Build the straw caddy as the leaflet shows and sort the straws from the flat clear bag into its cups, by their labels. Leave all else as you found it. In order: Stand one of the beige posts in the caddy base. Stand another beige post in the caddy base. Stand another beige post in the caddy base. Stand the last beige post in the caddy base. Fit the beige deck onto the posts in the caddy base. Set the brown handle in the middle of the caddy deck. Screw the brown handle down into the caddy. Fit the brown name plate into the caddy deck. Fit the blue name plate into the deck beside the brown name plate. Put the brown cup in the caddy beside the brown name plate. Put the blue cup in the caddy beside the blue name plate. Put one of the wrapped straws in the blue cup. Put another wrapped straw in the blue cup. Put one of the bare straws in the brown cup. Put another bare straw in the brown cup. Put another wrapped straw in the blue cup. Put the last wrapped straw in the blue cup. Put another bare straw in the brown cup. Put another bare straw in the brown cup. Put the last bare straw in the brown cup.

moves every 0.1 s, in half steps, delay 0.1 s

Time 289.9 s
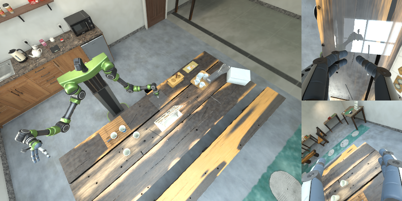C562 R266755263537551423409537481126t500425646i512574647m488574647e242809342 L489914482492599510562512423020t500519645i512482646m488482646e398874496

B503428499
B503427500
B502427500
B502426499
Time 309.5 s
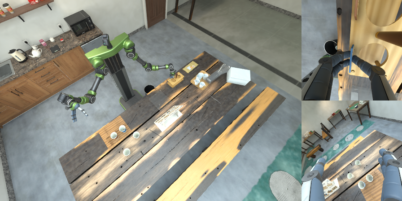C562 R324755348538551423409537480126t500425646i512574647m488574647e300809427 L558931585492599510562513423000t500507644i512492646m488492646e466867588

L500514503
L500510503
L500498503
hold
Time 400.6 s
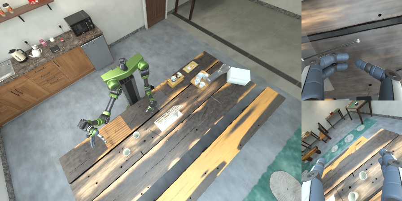C562 R361793297537551422409537481126t500425646i512574647m488574647e338846376 L468944438500600501409500459014t500516629i512485631m488485631e458919521

hold
hold
hold
hold
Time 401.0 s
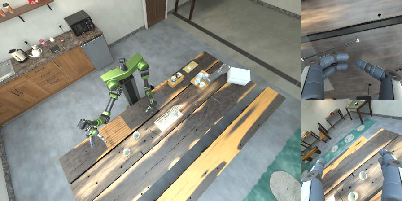C562 R361793298537551422409537481126t500425646i512574647m488574647e338846376 L468944438500600501409500459014t500516629i512485631m488485631e458919521

hold
hold
hold
hold
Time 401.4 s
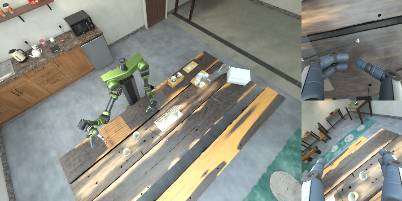C562 R361793297537551422409537481126t500425646i512574647m488574647e338846376 L468944438500600501409500459014t500516629i512485631m488485631e458919521

L501506504497498500500
L500514503496496501500
L499520506498498501500
L498520504
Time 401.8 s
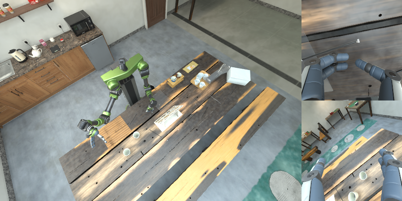C562 R361793297537551422409537481126t500425646i512574647m488574647e338846376 L468945438500600500409500458014t500516629i512485631m488485631e458919522

L499514506500502500500
L498508504500502500500
L500502503
hold
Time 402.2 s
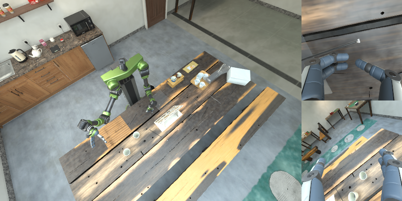C562 R361793297537551422409537481126t500425646i512574647m488574647e338846376 L467948438500600500409500458014t500516629i512485631m488485631e458919524

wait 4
L501498504
hold
hold
hold
L505514494
L510530483
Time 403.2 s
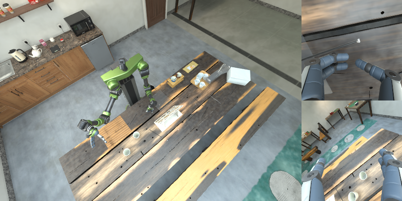C562 R361793297537551422409537481126t500425646i512574647m488574647e338846376 L467948438500600500409500458014t500516629i512485631m488485631e458919524

L516550474
L516560471
L513560481
L507550490
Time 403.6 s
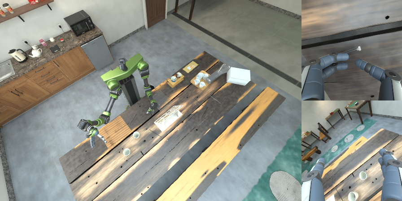C562 R361793297537551422409537481126t500425646i512574647m488574647e338846376 L470955434500600500409500458014t500516629i512485631m488485631e458919522

L503536498499500498500
L500524503
hold
hold
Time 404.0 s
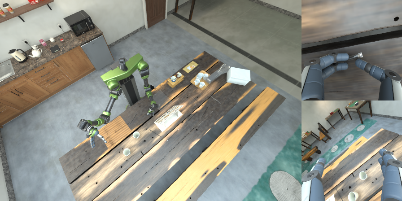C562 R361793297537551422409537481126t500425646i512574647m488574647e338846376 L470961433500600500409500458014t500516629i512485631m488485630e459919521

L500506503
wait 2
Lm500498502
hold
Lm500497503
Lt500495500i500504501m500503502
L500504503501500502500
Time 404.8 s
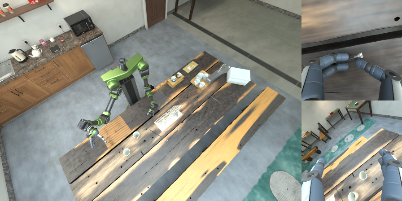C562 R361793298537551422409537481126t500425646i512574647m488574647e338847376 L470961433501600500409501458013t500516629i512485630m488486629e458919521

Lt500495500i500504501m500504501
Lt500495500i500504501m500504501
L500500503t500495500i500505500m500505500
L500494503t500495500i500506499m500505500
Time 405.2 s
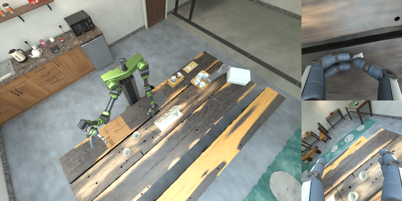C562 R361793297537551422409537481126t500425646i512574647m488574647e338846376 L470961433500600500409500458005t500511629i512488631m488491631e459919521

L501480504t500495500i500507499
L501464504i500507499
L501444502t500497498i500504497
L500432503t500496497i500505497m500503499
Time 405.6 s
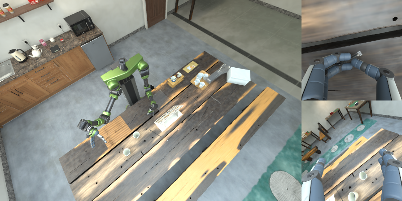C562 R361793297537551422409537481126t500425646i512574647m488574647e338846376 L470959433500600500409500458000t500507631i512490633m488495630e459919521

L501430502
L500440503i500505497
L501456502t500496498
hold
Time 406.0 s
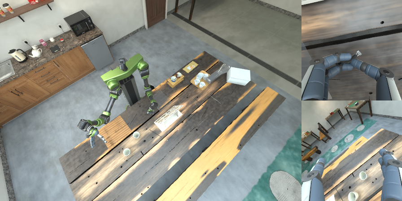C562 R361793297537551422409537481126t500425646i512574647m488574647e338846376 L470949433500600500409500458000t500507630i512491632m488497630e459919519

hold
L500496503
hold
hold
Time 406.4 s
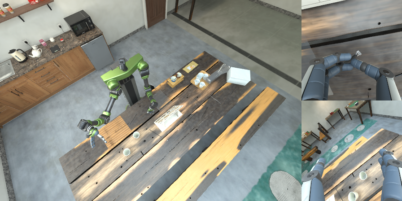C562 R361793297537551422409537481126t500425646i512574647m488574647e338846376 L470945433500600500409500458000t500506630i512491632m488497630e460919518

L519492513495492504500
L541482525489482505500
L577464548480468507500
L605448569473458507500
L623436586469452505500
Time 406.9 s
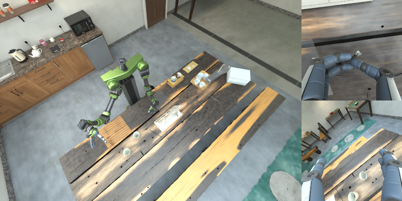C562 R361793297537551422409537481126t500425646i512574647m488574647e338846376 L474944435498600497412497453000t500506630i512491632m488497630e460919521

L628428597468452501500
L626424601470454497500
L623424603471456494500
L621424605471458491500
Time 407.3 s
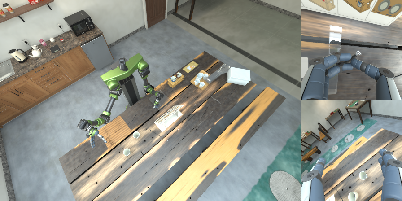C562 R361793298537551422409537481126t500425646i512574647m488574647e338846376 L495932449498597478428483432000t500506630i512491632m488497630e456920530

L622426606472458488500
L622428609472460486500
L621428612474460484500
L618428614474460484500
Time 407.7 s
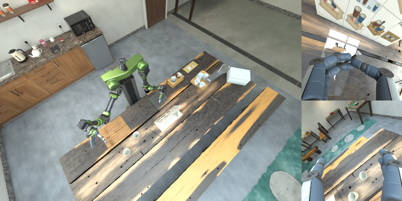C562 R361793297537551422409537481126t500425646i512574647m488574647e338846376 L515920465510592463445474421000t500506630i512491632m488497630e454920532

L612424616475462483500
L606422621477464482500
L598418624479468478500
L593416628481468477500
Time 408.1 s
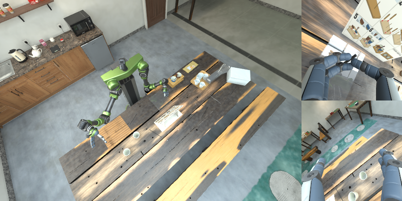C562 R361793297537551422409537481126t500425646i512574647m488574647e338846376 L534908483526585453459466415000t500506630i512491632m488497630e459920531

L587414629484470475500
L584414632486468473500
L581416631487468472500
L581418634486466471500
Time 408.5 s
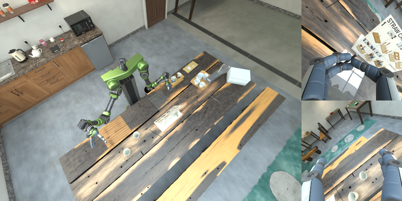C562 R361793297537551422409537481126t500425646i512574647m488574647e338846376 L549894502544575451469461413000t500506630i512491632m488497630e468919534

L579420635486464471500
L577424639483462470500
L573428644483460470500
L570434650482460471500
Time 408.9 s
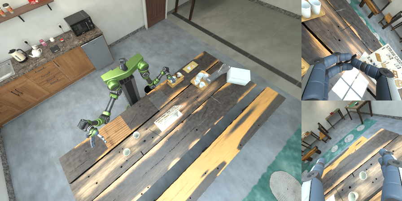C562 R361793297537551422409537481126t500425646i512574647m488574647e338846376 L560883521562564455478458412000t500506630i512491632m488497630e476917541

L565446653483460470500
L557470652484464467500
L545500643487470465500
L526548607492480471500
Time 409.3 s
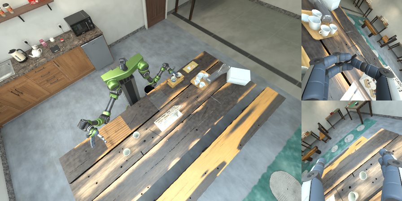C562 R361793298537551422409537481126t500425646i512574647m488574647e338846376 L573872547581547465491451413000t500506630i512491632m488497630e479915548

L508590569495488484500
L494618536
L490626520
L489618515
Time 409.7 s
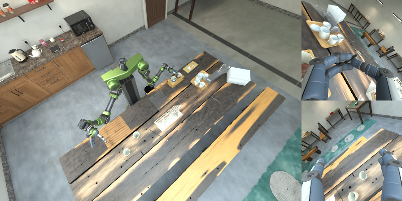C562 R361793298537551422409537481126t500425646i512574647m488574647e338846376 L577879561589535471492449415000t500506630i512491632m488497630e472917546

L489604513
L493578510
L493554508
L496530505t500500498i500502497m500498499
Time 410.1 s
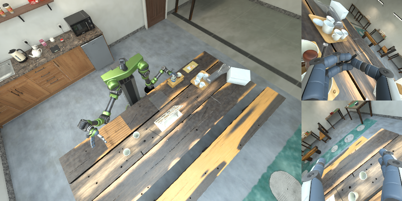C562 R361793297537551422409537481126t500425646i512574647m488574647e338846376 L575899563589535471492449415000t500506630i512491632m488497630e466919541

Lt500505499i500498498m500492500
L500504503t500509500i500495499m500489501
Lt500509501i500494500m500489502
Lm500493501
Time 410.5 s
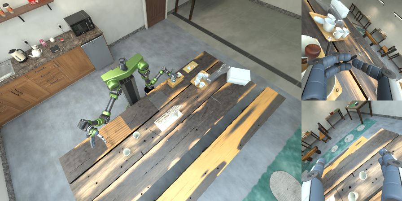C562 R361793297537551422409537481126t500425646i512574647m488574647e338846376 L575903564589535471493449414004t500511629i512489631m488491630e465919541

Li500498500m500497500
hold
hold
hold
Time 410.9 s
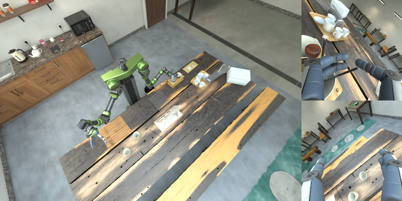C562 R361793297537551422409537481126t500425646i512574647m488574647e338846376 L575903564589535471493449414015t500516630i512485631m488485631e465919541

hold
hold
L498484501
L498462497
L491428487500502503500
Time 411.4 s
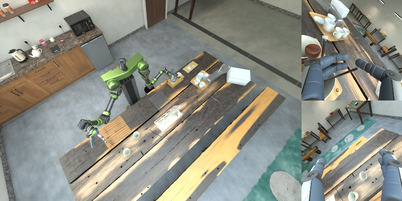C562 R361793297537551422409537481126t500425646i512574647m488574647e338846376 L575903563589535471493449414015t500517630i512485631m488485631e465919541

L480404470498508507500
L461400437496518518500
L444416403494528532500
L429450376494536539500
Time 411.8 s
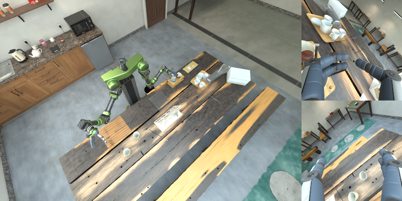C562 R361793298537551422409537481126t500425646i512574647m488574647e338846376 L572890559587538468492448415015t500517630i512485631m488485631e467918543

L421482362495538541500
L417514355498540541500
L414532355498540541500
L412542359500540540500
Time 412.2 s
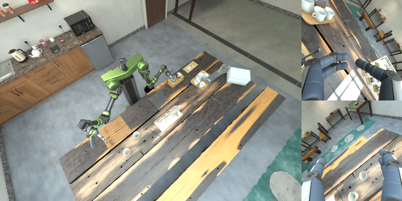C562 R361793297537551422409537481126t500425646i512574647m488574647e338846376 L560884538569554452488444418015t500517630i512485631m488485631e468918541

L411548362500540540500
L408550364500540540500
L405552366502542540500
L400554370503542542500
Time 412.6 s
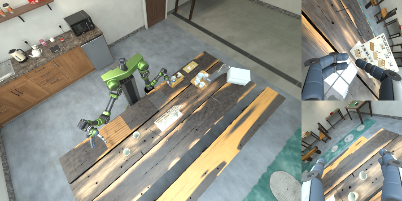C562 R361793297537551422409537481126t500425646i512574647m488574647e338846376 L545892514544567440483441421015t500517630i512485631m488485631e463919535

L397554372506542542500
L393552375511542542500
L389550375514544539500
L384550379517544537500
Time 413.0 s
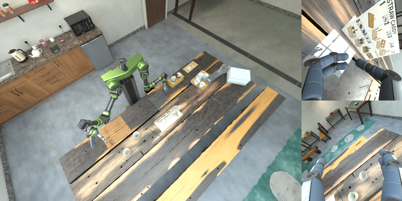C562 R361793297537551422409537481126t500425646i512574647m488574647e338846376 L528900493514576437479440423015t500517630i512485631m488485631e456920532

L378548384521544532500
L371546391524544527500
L365544400525544521500
L362542410528542514500
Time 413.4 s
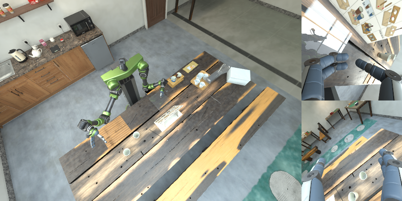C562 R361793297537551422409537481126t500425646i512574647m488574647e338846376 L511907476488582444473443422015t500517630i512485631m488485631e452920532

L359540420526542508500
L360536427525542504500
L360532434523540501500
L361530436522538499500
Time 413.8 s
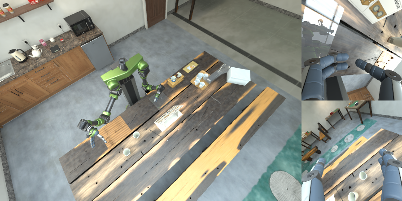C562 R361793297537551422409537481126t500425646i512574647m488574647e338846376 L485914461469589465457455422015t500517630i512485631m488485631e450920535

L361530438519536496500
L360530437516532495500
L355530437515530494500
L351532435514526492500
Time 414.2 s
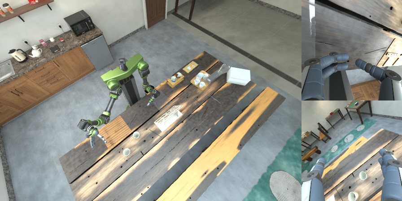C562 R361793297537551422409537481126t500425646i512574647m488574647e338846376 L463919451466593483441465428015t500517630i512485631m488485631e453920534

L347534436512524489500
L344542436509522486500
L342552440509518481500
L345568445506516474500
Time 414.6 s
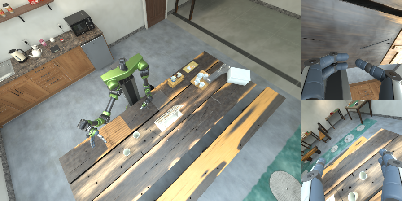C562 R361793297537551422409537481126t500425646i512574647m488574647e338846376 L439925440470595495429475434015t500517630i512485631m488485631e456920528

L355584450504512468500
L380596461500510460500
L409598475499508458500
L445580489498506470500
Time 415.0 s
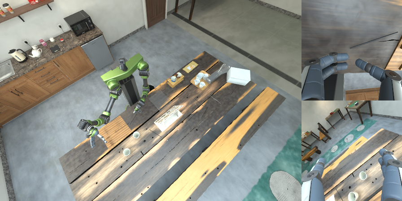C562 R361793297537551422409537481126t500425646i512574647m488574647e338846376 L416937432486599501421490439015t500517630i512485631m488485631e453919520

L473558497497504482500
L491532501
hold
hold
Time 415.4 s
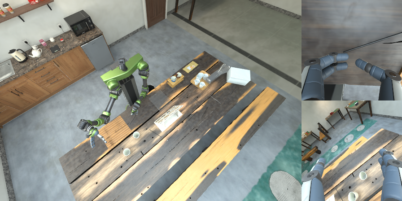C562 R361793297537551422409537481126t500425646i512574647m488574647e338846376 L410947430500600501419500441015t500517630i512485631m488485631e450919518

hold
hold
L500516500
L502534499
